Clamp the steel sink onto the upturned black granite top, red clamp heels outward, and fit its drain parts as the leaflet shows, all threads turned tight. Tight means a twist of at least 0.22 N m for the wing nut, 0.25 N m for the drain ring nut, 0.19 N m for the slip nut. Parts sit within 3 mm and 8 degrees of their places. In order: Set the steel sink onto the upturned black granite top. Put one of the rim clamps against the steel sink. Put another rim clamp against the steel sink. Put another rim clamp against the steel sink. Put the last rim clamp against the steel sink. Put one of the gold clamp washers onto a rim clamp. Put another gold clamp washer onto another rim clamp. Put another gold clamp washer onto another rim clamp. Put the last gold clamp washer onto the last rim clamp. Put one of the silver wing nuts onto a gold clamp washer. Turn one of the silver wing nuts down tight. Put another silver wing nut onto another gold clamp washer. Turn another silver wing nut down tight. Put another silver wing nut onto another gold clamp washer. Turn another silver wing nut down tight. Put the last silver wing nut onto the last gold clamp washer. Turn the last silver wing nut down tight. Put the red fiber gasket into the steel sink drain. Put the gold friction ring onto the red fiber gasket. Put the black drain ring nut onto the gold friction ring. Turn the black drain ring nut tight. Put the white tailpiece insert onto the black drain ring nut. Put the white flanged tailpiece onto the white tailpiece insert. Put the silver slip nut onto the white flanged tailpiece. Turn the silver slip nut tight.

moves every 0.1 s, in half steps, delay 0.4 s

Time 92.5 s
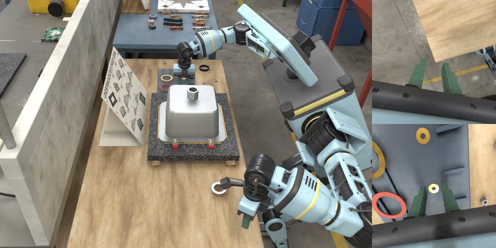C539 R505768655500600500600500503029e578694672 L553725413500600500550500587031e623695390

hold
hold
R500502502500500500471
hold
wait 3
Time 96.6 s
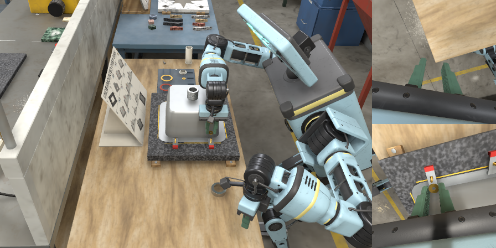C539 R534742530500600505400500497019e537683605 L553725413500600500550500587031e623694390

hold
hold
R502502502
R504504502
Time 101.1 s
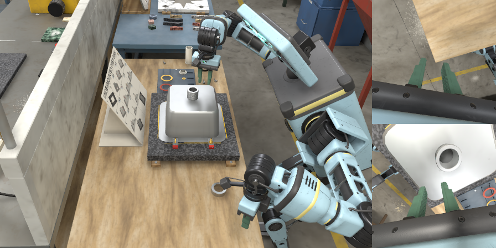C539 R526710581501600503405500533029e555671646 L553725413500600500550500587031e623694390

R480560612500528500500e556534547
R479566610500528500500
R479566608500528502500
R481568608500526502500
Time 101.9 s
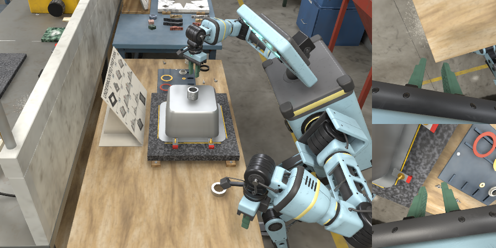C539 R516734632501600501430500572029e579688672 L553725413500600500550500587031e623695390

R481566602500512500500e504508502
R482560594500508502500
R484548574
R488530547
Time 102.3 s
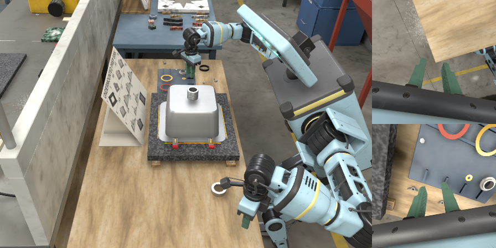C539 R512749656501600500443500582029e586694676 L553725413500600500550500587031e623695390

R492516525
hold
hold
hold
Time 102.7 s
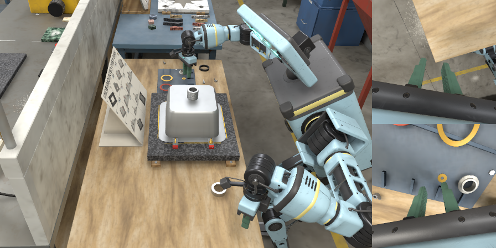C539 R508761675500600500448500585029e586696675 L553725413500600500550500587031e623695390

R500500500
R498502500
R496504500
R494506499
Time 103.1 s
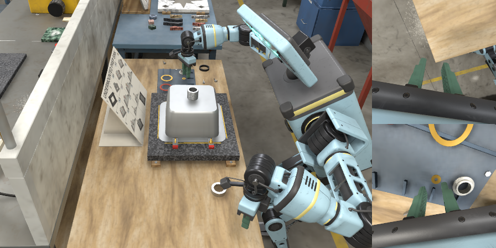C539 R508763677500600500447500585029e585697675 L553725413500600500550500587031e623695390

R494508499
R494508499
R492506501
R492506501
R494506501
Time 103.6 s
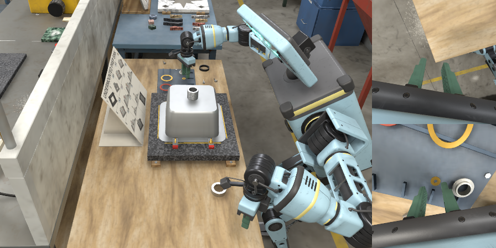C539 R507764677500600500447500585029e584697675 L553725413500600500550500587031e623695390

R496508500
R498510500
R500510500
R500508500
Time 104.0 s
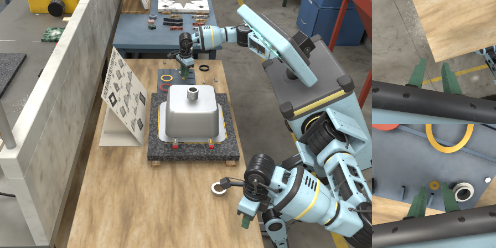C539 R505765677500600500447500585029e582697674 L553725413500600500550500587031e623695390

R500508500
R500510500
R500500500
hold
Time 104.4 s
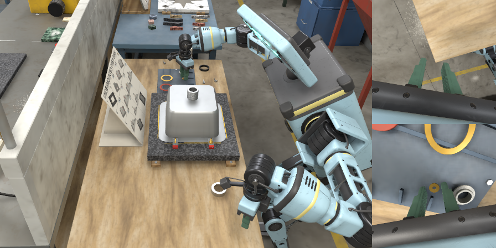C539 R505767677500600500447500585029e582698673 L553725413500600500550500587031e623695390

hold
hold
hold
hold
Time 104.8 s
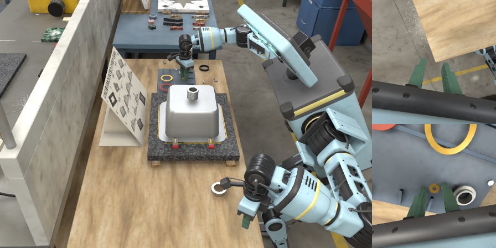C539 R505768677500600500447500585029e581698673 L553725413500600500550500587031e623695390

hold
R500502500500500500471
hold
hold
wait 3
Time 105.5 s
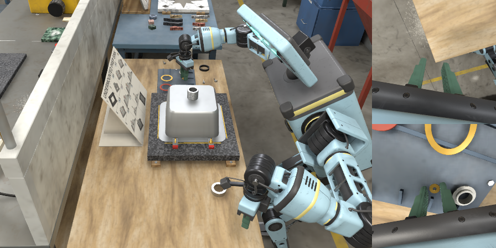C539 R505768676500600500447500585019e582698673 L553725413500600500550500587031e623695390

R500488500
R500474496
R498464474500496500500
R497460446500492498500
R495450420500488498500
R494438402500482500500
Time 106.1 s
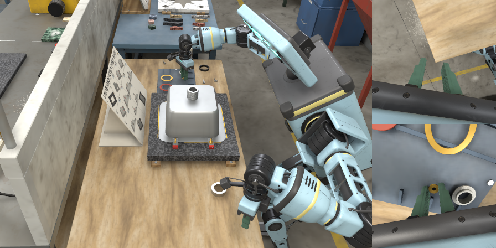C539 R505767677500600500447500585019e582698674 L553725413500600500550500587031e623695390

R493434394502478500500
R493434392502478498500e470474482
R493434394500478498500e466470479
R493434394500476498500
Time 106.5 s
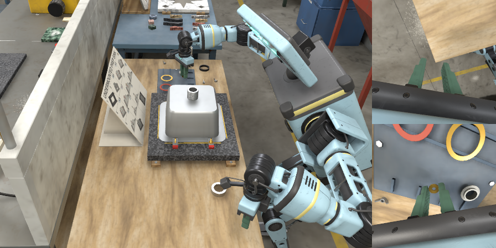C539 R504758666500600500443500582019e581696673 L553725413500600500550500587031e623695390

R493434394500474498500
R493434392500472498500
R493434392500472498500
R495436392500472500500e449464448
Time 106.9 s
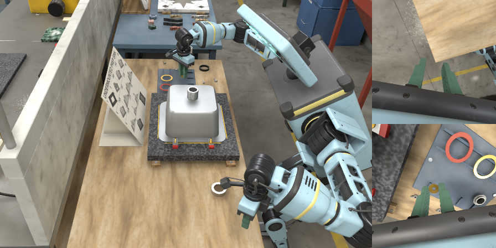C539 R503745645500600501431499573019e575690670 L553725413500600500550500587031e623695390

R495442390502472500500e451462442
R492446388502470500500e450464434
R492452384500470498500e449470426
R492454384500470498500e453470420
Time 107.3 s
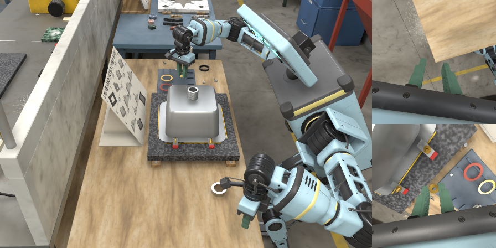C539 R502730622501600502418500557019e565685661 L553725413500600500550500587031e623695390

R492460382502470500500e456470411
R492470378502470500500
R491488376500472500500
R491508376500474500500
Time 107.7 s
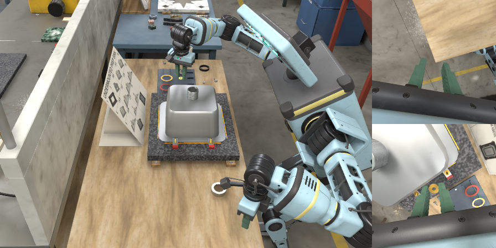C539 R501717597501600503407500538019e553677646 L553725413500600500550500587031e623695390

R492528380500478500500
R492544384500482502500
R493558392500486502500
R494572404500492500500
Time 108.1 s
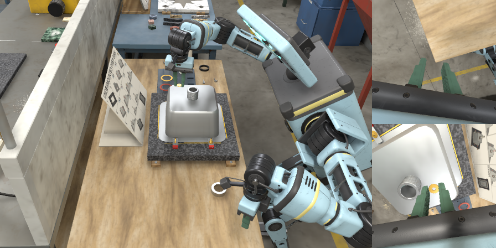C539 R499710567501600505401501513019e544672625 L553725413500600500550500587031e623695390

R494590428
R496602454
R498590478e495538486
R499568492
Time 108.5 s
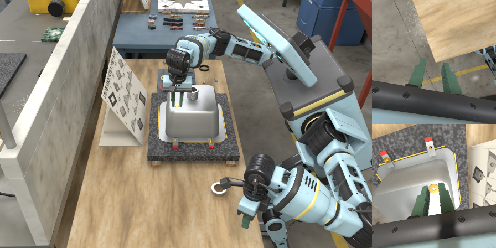C539 R498719541500600506400500499019e539676603 L553725413500600500550500587031e623695390

R500546498
R500530500
R500514500
hold
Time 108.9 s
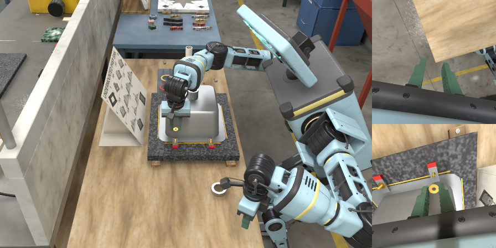C539 R497739530501600506400501498019e537685593 L553725413500600500550500587031e623695390

hold
R500500500
R500504500
R500506500
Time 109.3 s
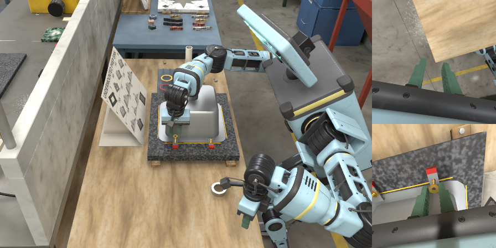C539 R497746530500600505400501498019e536689594 L553725413500600500550500587031e623695390

R500508500
R500508500
R500510500
R502510500
R502510500
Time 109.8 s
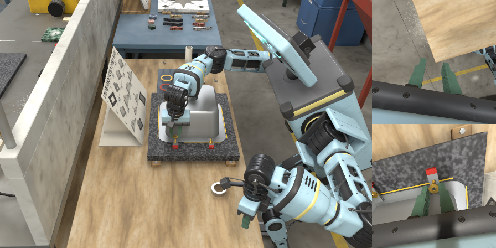C539 R497747529500600505400501498019e536689594 L553725413500600500550500587031e623695390

R500510500
R500508500
R500508500
R500510500
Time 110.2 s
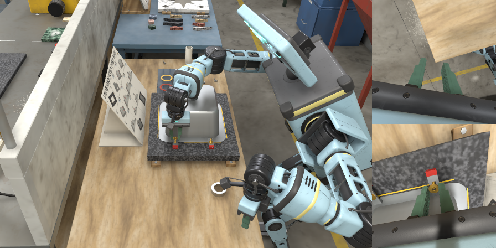C539 R497749529500600505400501498019e536690594 L553725413500600500550500587031e623695390

R500510500
R500508500
R500508500
R500510500
